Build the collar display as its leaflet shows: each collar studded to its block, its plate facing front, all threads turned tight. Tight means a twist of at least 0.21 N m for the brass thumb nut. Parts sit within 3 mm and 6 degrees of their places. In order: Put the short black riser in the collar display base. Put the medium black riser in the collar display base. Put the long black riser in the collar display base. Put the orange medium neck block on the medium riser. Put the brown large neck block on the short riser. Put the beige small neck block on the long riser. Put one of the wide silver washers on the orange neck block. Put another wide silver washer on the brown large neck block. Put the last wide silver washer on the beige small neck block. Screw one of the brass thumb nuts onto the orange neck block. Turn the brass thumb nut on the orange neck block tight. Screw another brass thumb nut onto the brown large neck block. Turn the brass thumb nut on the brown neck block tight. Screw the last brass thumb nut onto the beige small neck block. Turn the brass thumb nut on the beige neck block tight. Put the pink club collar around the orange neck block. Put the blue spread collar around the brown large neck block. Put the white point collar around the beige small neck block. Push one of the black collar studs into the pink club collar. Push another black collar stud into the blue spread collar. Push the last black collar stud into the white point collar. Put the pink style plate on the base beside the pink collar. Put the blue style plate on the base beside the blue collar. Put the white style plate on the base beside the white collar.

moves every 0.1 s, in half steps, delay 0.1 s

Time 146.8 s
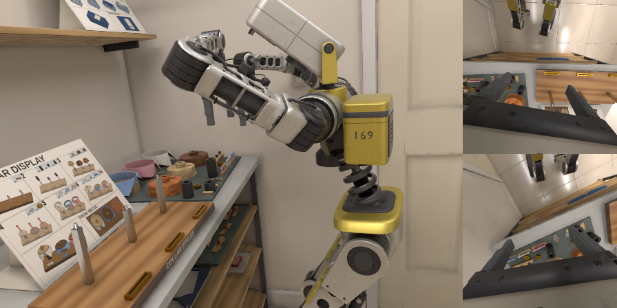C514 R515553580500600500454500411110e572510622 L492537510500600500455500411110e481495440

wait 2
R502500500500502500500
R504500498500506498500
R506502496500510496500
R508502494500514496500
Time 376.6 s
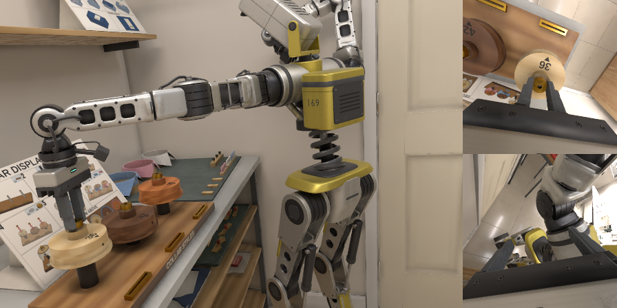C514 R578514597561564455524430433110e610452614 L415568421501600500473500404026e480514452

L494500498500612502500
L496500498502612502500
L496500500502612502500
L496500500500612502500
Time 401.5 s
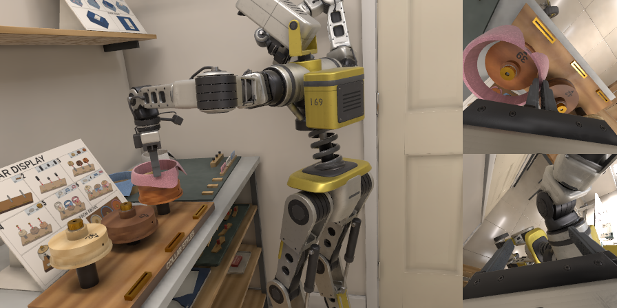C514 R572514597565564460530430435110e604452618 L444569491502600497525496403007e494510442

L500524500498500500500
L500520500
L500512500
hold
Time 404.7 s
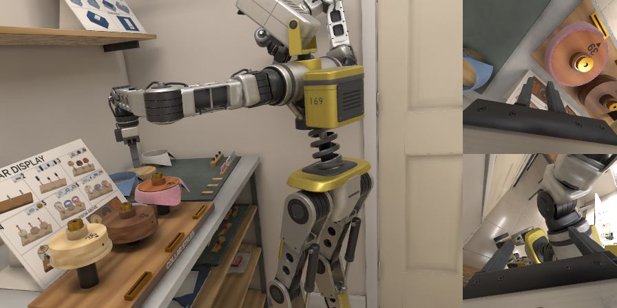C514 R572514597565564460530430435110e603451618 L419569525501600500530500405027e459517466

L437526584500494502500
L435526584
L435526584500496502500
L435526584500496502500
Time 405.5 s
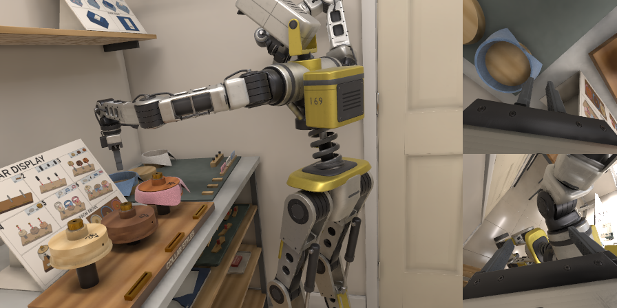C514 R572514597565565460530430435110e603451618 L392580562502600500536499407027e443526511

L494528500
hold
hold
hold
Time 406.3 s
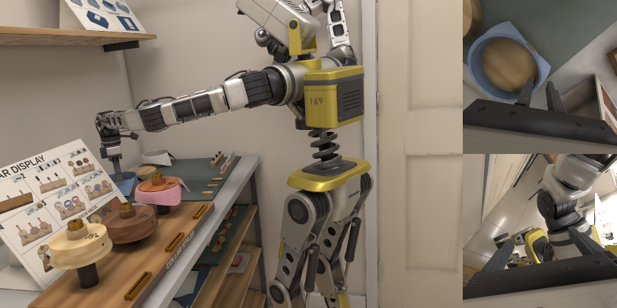C514 R572514597565564460530430435110e603451618 L390591564501600500536500407027e444530516

L500522500
hold
hold
L500498500500500500474
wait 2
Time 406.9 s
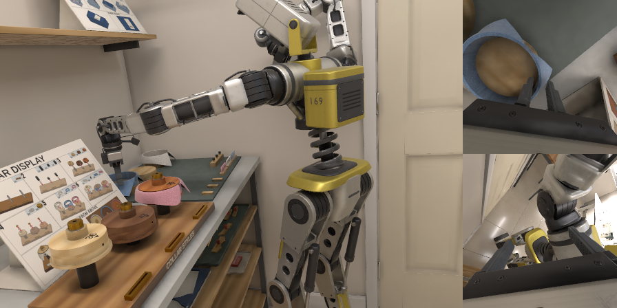C514 R572514597565564460530430435110e603451618 L390595564501600500536500407027e444532517

hold
hold
hold
hold
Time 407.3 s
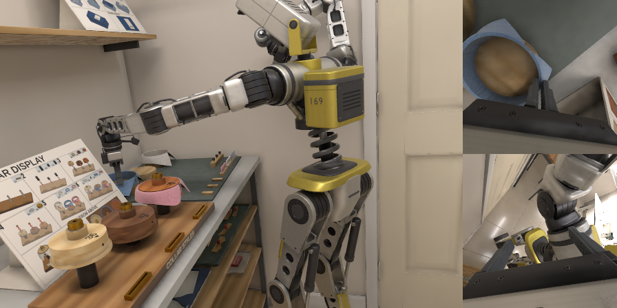C514 R572514597565564460530430435110e603451618 L390595564501600500536500407007e444532517

hold
L500498500
L502478498e495484490
L508456496
L533444486
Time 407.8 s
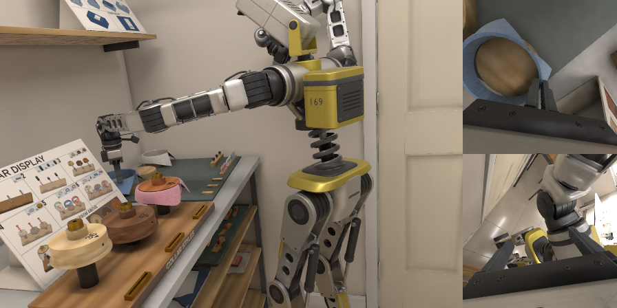C514 R572514597565564460529430435110e603452618 L390591563500600500536500407007e444530516

L563444476
L580448467500502500500
L590450463
L590450455
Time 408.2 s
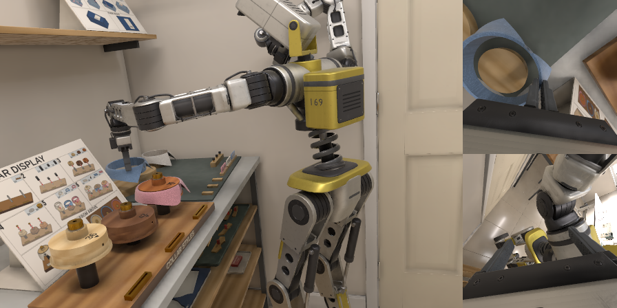C514 R572514597565564460530430435110e604452618 L404579558499600500535500406007e444526500

L583450447
L566448432500502498500
L545448417
L529450406
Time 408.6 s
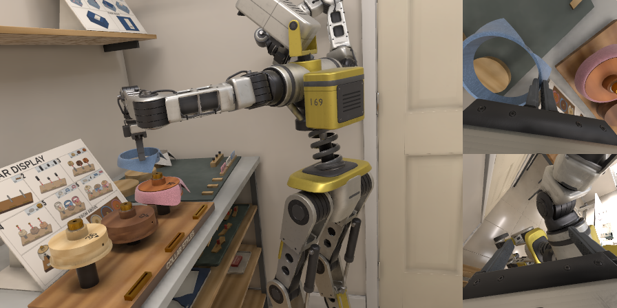C514 R572514597565564460529430435110e604452618 L420568545499600500534501406007e450521482

L518452401
L514452399500502498500
L512454397
L512464395
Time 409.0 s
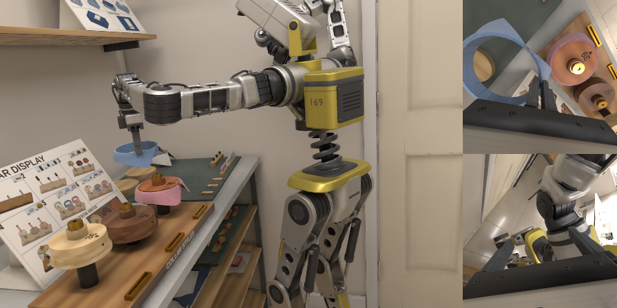C514 R572514597565564460529430435110e604452618 L424558523500600501534501406007e460517465

L512474393e563496444
L514486391500502500500
L514496391
L514500391498502498500e574478460
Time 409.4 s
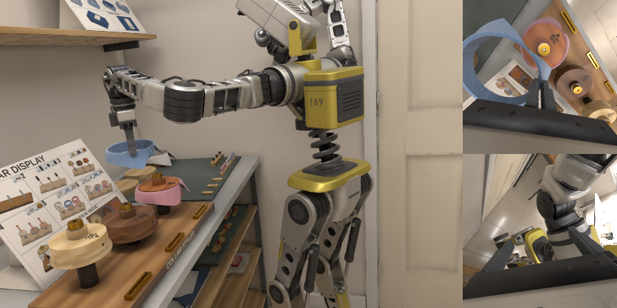C514 R572514597565564460530430435110e604452618 L426553499500600501533501405007e475515451

L514500391
L514506391
L512516391500502502500
L512528393
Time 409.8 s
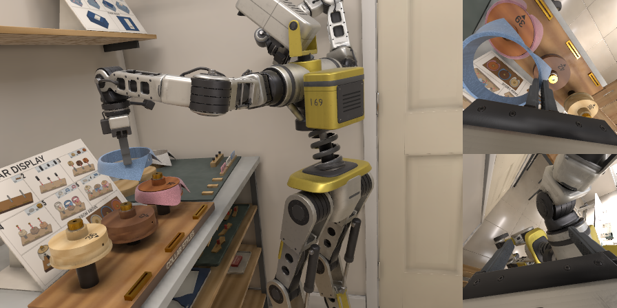C514 R572514597565564460530430435110e604452618 L429554475501600500532500405007e491511443

L512538397
L513546405
L511550411498502500500e532516492
L506550440e516522495
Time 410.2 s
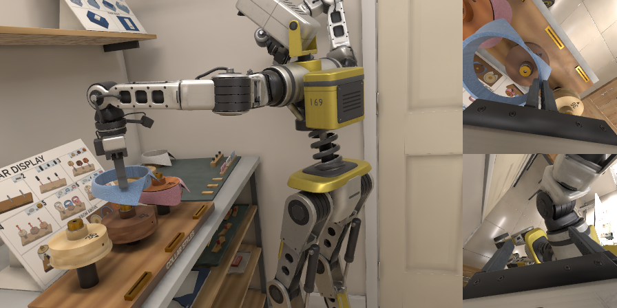C514 R572514597565564460530430435110e604452618 L432563453500600500531500405007e502512440

L502546474e508516498
L500530496e500504500
hold
L502500502
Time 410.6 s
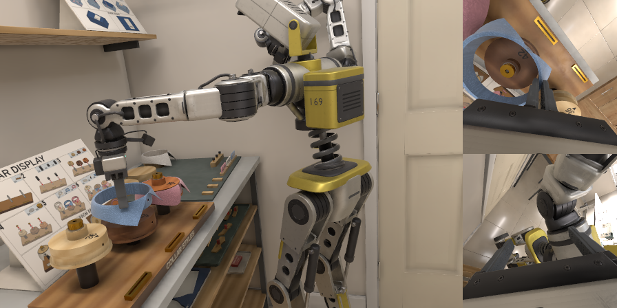C514 R572514597565564460529430435110e603452618 L432571447500600500530500405007e504515440

hold
L500500500
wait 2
L500510502498500498500
L500524502496500496500
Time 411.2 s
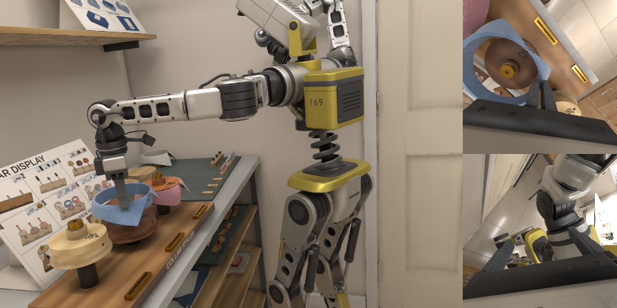C514 R572514597565564460530430435110e604452618 L432571447500600500530500405007e504515440

L500530502496500496500
L500528502496498498500
L502524500
L502522500
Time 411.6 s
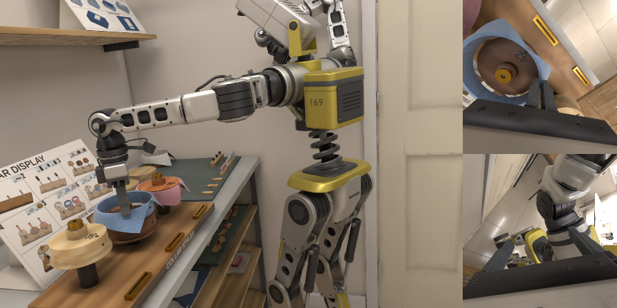C514 R572514597565564460530430435110e604452618 L432577447502600497531496405007e502515440

L500514500
hold
hold
L500508500
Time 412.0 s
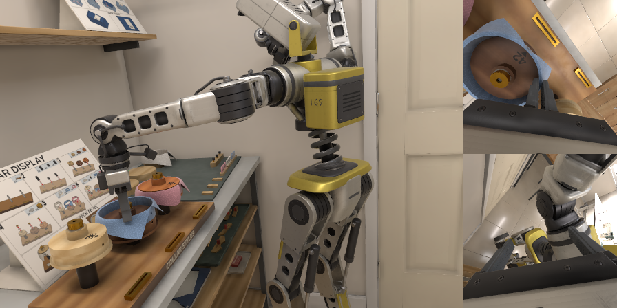C514 R572514597565564460530430435110e604452618 L433580447502600496531496405007e502516440

L500516500
L500518500
L500516500
L500510500
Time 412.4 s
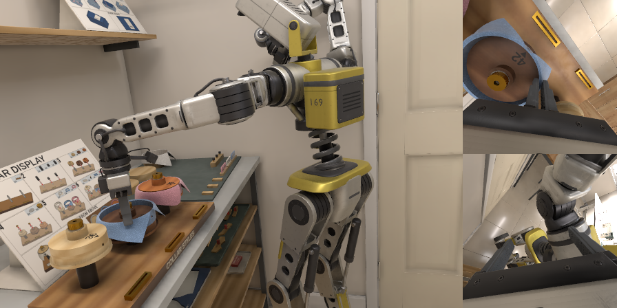C514 R572514597565564460530430435110e604452618 L433583447502600496531496405007e502516440

L500504500500500500516
hold
hold
hold
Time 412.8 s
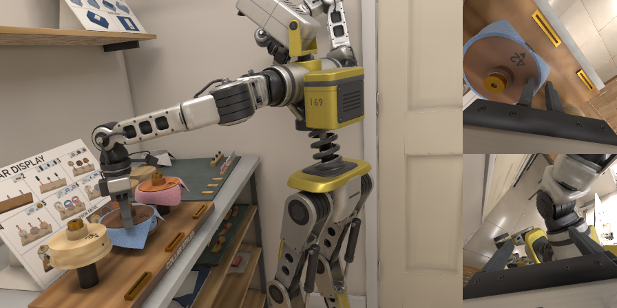C514 R572514597565564460530430435110e604452618 L433584447502600496531496405023e502517440

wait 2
L500496500
L500478500
L500458504500500500504e504494500
Re500498500 L498442526500494502500e504494500
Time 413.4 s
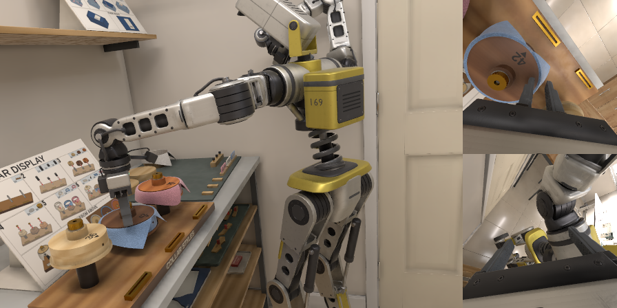C514 R572514597565564460530430435110e604452618 L433581447502600496531496405023e502516440

L497438552500486506500
L495458578502478508500
L494486599503474510500
L492502605499474510500
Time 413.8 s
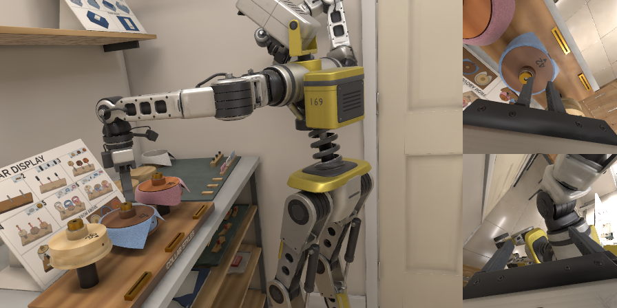C514 R572514597565564460530430435110e603452618 L432570461498600497543498410027e502514440

L494508601498474508500
L497508578498478506500e463508510
L497506552498484504500
L500504526
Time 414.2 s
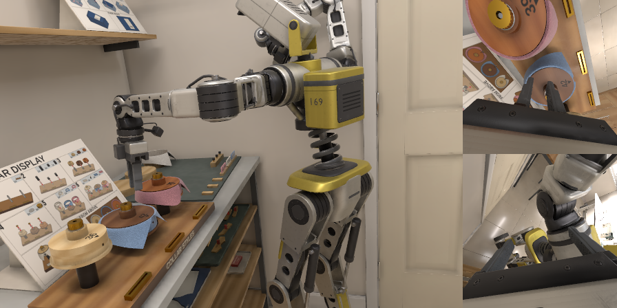C514 R572514597565564460530430435110e604452618 L431572480493600494558500418027e495515442

L500502508
hold
hold
B500500497
L500500500500500502500 B500500489
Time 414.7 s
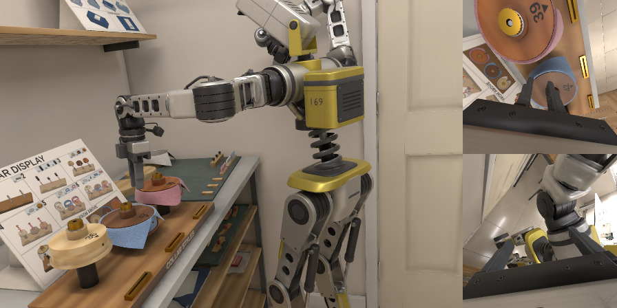C514 R572514597565564460530430435110e603452618 L431572482493600494559500419027e493515442

B500500478
L500500502 B500500467
B500500457
L498500502 B500500447
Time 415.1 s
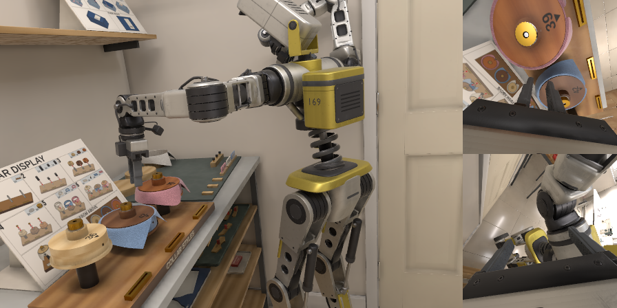C514 R576514597563564456525430433110e608452615 L428572491491599495554500416027e487515447

R502500500 B500500439
B500500433
B500500428
B500500425
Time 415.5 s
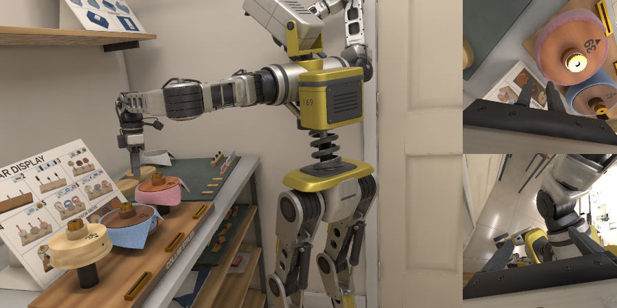C514 R586514594554564445513430430110e622452607 L421572517491599496538500408027e472515463

L500500502 B500500423
B500500423
B500500425
B500500430
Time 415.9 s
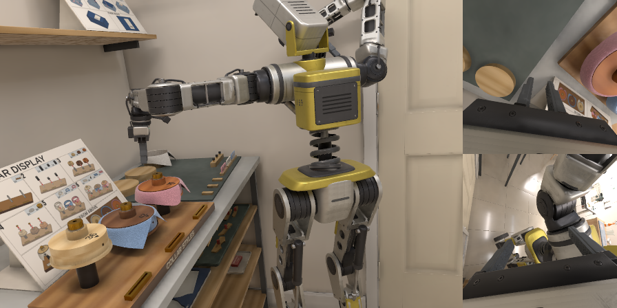C514 R599514588539564434496430429110e636452592 L420572553490599499515500401027e457515488

B500500435
L500500498 B500500441
B500500449
B500500459
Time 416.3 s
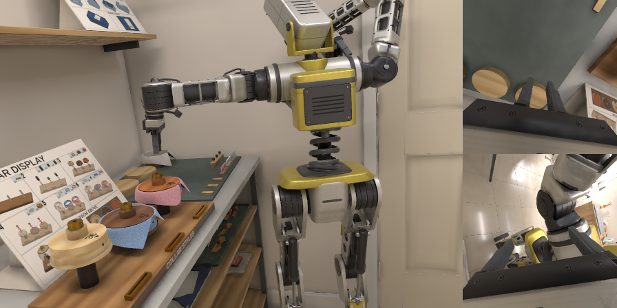C514 R608514581525564428482430431110e645452577 L426572582490599501495500400027e449515512

B500500470
L500500498 B500500481
B500500492
R498500500 L498500498
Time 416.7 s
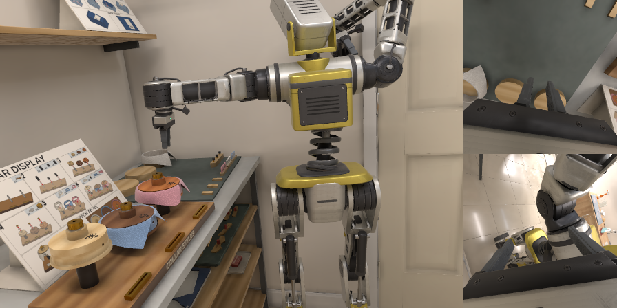C514 R612514577518564426475430433110e649452569 L431572596490599502485500401027e447515523

L498500498
hold
hold
L491502517500496502500
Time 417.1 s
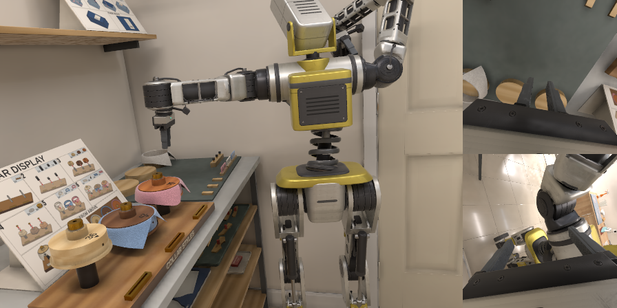C514 R612514577518564426475430433110e649452569 L431572596490599502485500401027e447515523

L480506537500494502500
L468510562500490504500
L456512579500486504500
L453512587500484506500
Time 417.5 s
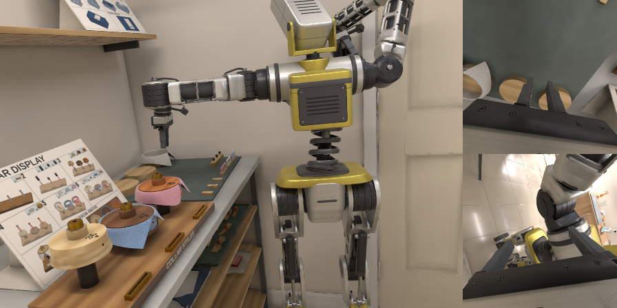C514 R612514577518564426475430433110e649452569 L427573603488599501490500401027e443515531

L453512587500484506500
L453512587500484506500
L453512589500484506500
L453512589500484506500
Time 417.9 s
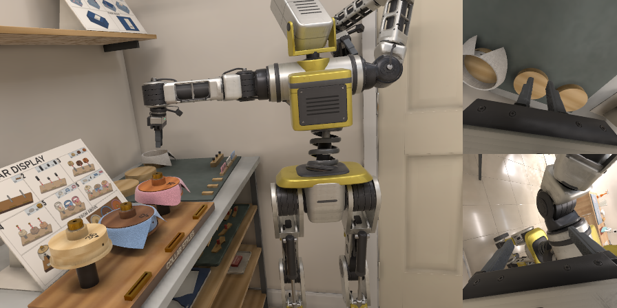C514 R612514577518565426475430433110e649452569 L417576622485599499502500400027e439516552

L453514587500484508500
L455516583500484508500
L460520574500486506500
L475528546
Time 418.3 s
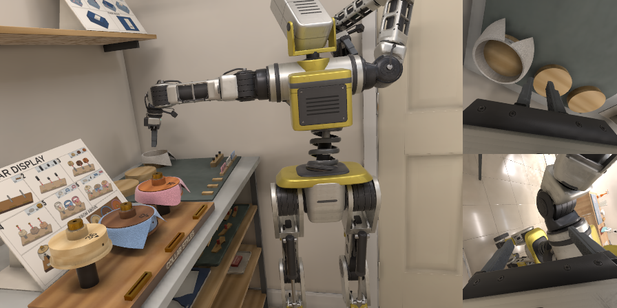C514 R612514577518565426475430433110e649451569 L407579641481598497514500401027e442520576

L489534517
L496522502
L498506500
hold
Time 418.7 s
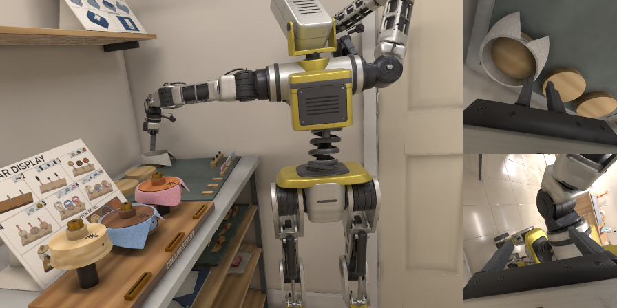C514 R612514577518565426475430433110e649452569 L404585648480598496517500402027e445523585

hold
L502520506
L505540512
L505544512e509510520
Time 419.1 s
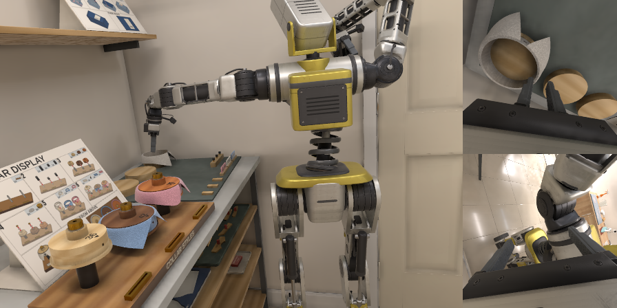C514 R612514577518565426475430433110e649452569 L404588648480598496517500401027e445523585

L502538506e507506514
L500520502
hold
L500500500
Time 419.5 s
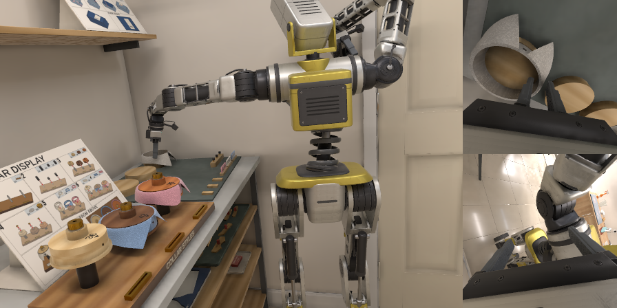C514 R612514577518564426475430433110e649452569 L404594650480598497517500402027e447525588

L500500500500500500474
hold
hold
hold
L500498500
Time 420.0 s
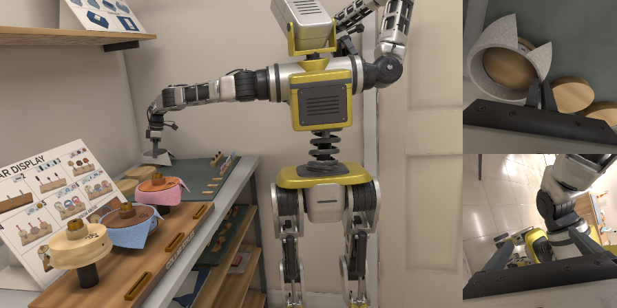C514 R612514577518564426475430433110e649452569 L404594650480598497517500402007e447525588

L500482500
L504460496500502500500
L514446473500508500500
L525440448500514500500
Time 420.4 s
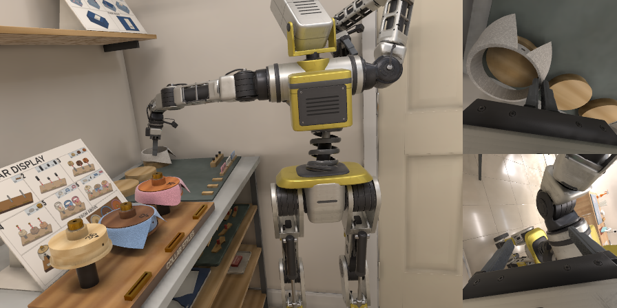C514 R612514577518564426475430433110e649452569 L405590649480598497517500401007e446524587

L534440434500518500500
L540444428500520500500
L542448425500522500500
L542448425498522498500
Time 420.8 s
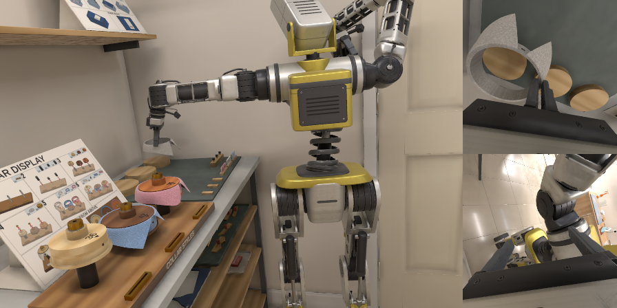C514 R612514577518564426475430433110e649452569 L411578636478598500504501400007e440519566

L540450426498522498500
L540450426498522498500
L542448425500522498500
L542448425500522498500e516502423
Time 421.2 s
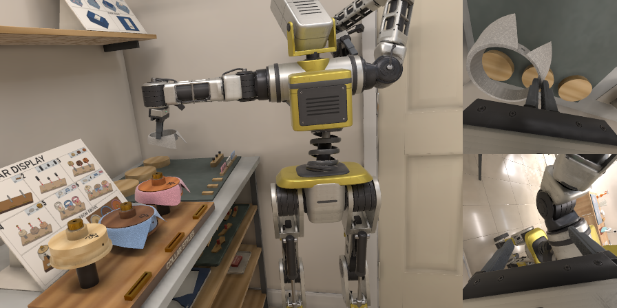C514 R612514577518564426475430433110e649452569 L420566620479598503487500401007e440516547

L540450426498520500500e520508429
L538454430498520500500
L531464446498516498500
L522474463500510498500e516494465
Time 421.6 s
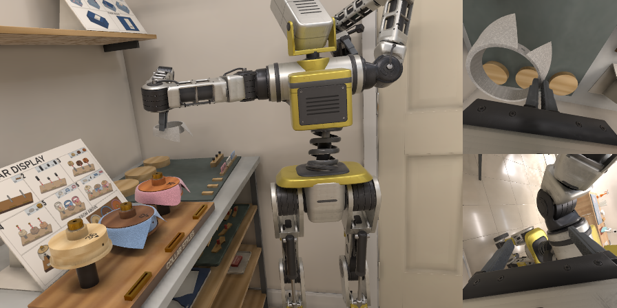C514 R612514577518564426475430433110e649451570 L429555604479598506472500404007e444517530

L511488481500506498500e509490483
hold
hold
B500500501
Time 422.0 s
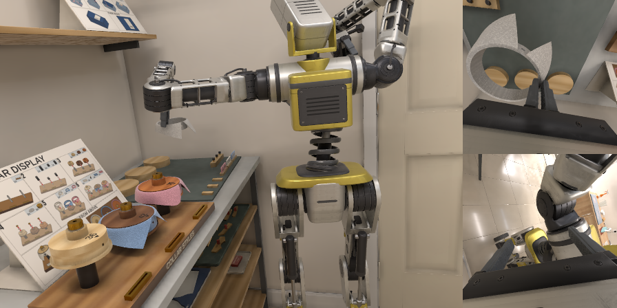C514 R612514577518564426475430433110e649452569 L432552599480598507467500406007e446516525

B500500505
B500500514
B500500524
L498500498 B500500533
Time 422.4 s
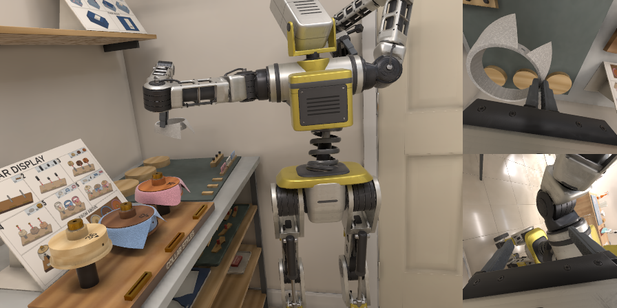C514 R611514578519564426476430433110e648452571 L430552596480598507468500405007e446516523

B500500542
B500500551
L500500498 B500500558
R498500500 B500500564
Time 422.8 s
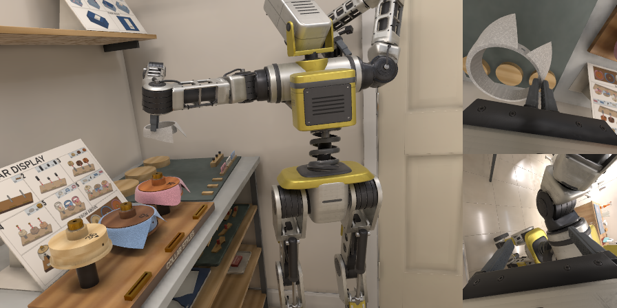C514 R606514583528564429485430430110e643452581 L424552578480598504481500402007e449516507

B500500569
B500500574
B500500577
B500500579
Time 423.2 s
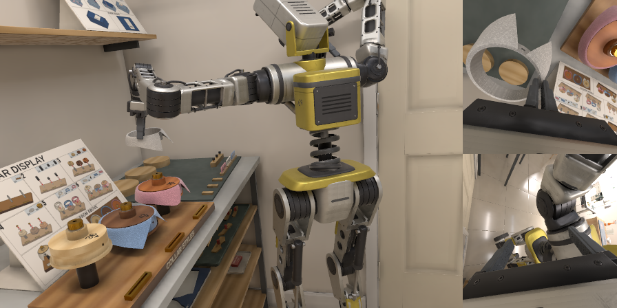C514 R596514590543564437500430429110e633452596 L419552547479598500502500400007e459516483

B500500579
L500500498 B500500578
B500500577
L500500500 B500500574
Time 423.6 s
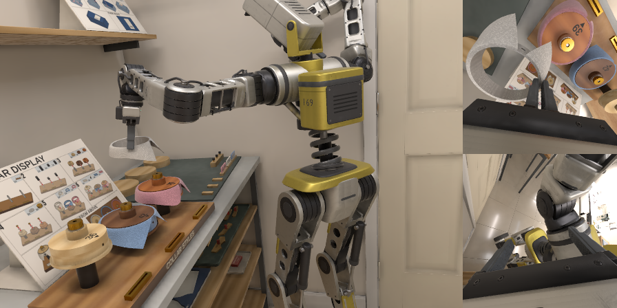C514 R583514595557564449517430431110e617452610 L421552511480598495526500403007e475516458

B500500569
B500500564
B500500557
B500500550
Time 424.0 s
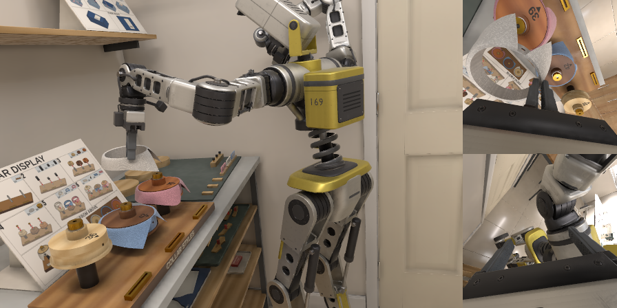C514 R570514597566564462532430436110e601452619 L431552480481598491546501411007e495516440

L500500502 B500500542
B500500533
L498500502 B500500523
B500500514
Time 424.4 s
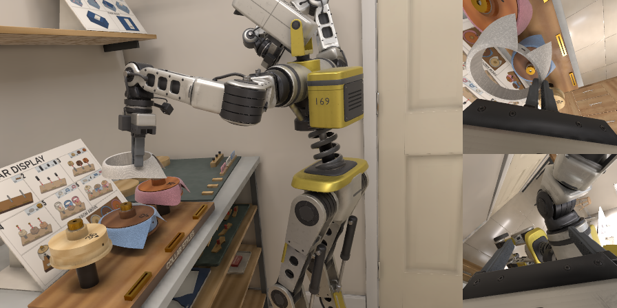C514 R563514597571564471540430441110e590452622 L440552463483598489557501418007e509516432

R502500502 L498498502
hold
hold
hold
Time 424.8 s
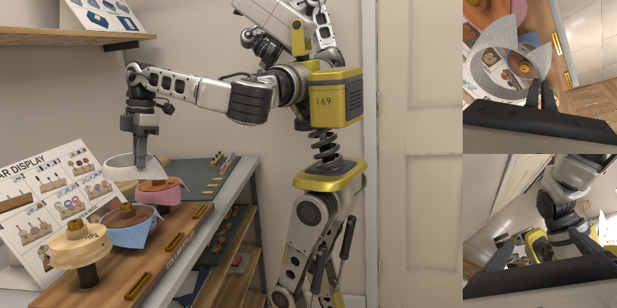C514 R561514597572564473541430442110e588452623 L441552460483598488559500419007e511516430

L491500480500506500500
L481500457500512500500
L470500432500518500500
L461498412500524500500
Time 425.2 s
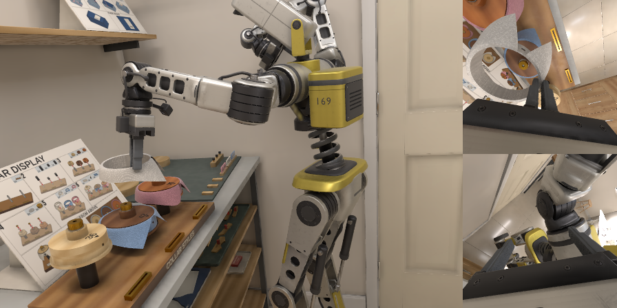C514 R561514597572564473541430442110e588452623 L439552455483598489555500417007e511516430

L456498404500526502500e494506500
L454498402498528502500e480504503
L454500402498528502500e472502504
Re500502500 L456500402498526500500
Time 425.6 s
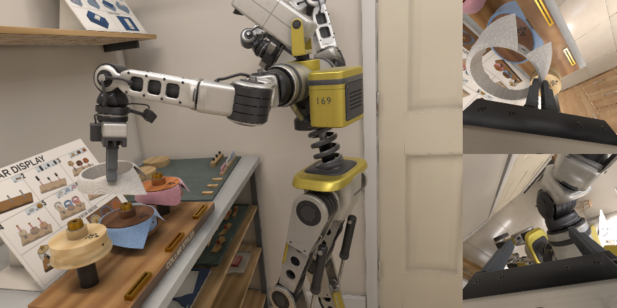C514 R561514597571565473541430442110e588452623 L430551435481598493538501408007e510516430

L454500402498526500500
L454502404498526502500
L463514420498524502500
L472532439498518500500
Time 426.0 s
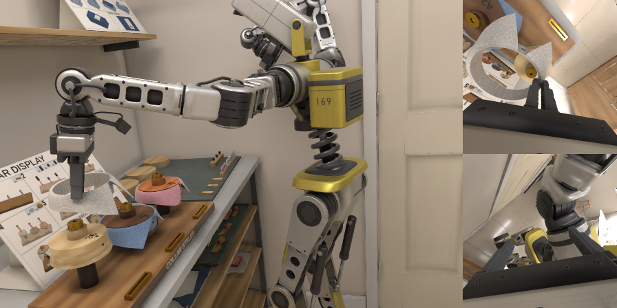C514 R561514597572564473541430442110e588452623 L420552414480598497519501402007e499516433

L484542467
L493542490
L500526500
hold
